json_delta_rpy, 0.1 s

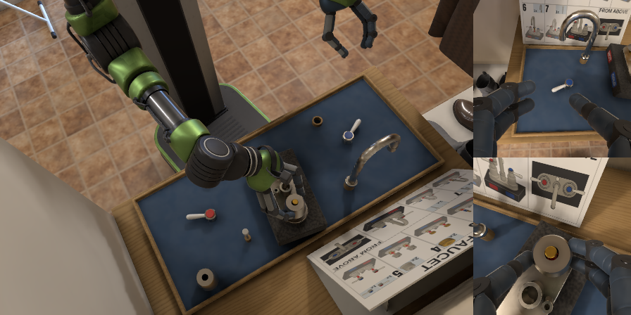R 647 -132 111, 61 15 -78, 26 -97 2, 37, tips 0 -28 145, 12 26 146, -12 26 146. L 491 203 210, 73 -21 -65, -28 -96 0, 39, tips 0 28 145, 12 -27 147, -12 -27 147. Base. Camera 833 -324 914, -40 19 -90, 63 76 -12

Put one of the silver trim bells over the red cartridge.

{"right": {"position": {"x": 0.0, "y": 0.1, "z": -3.3}, "grip": 0.18}, "left": {"grip": 0.30}}
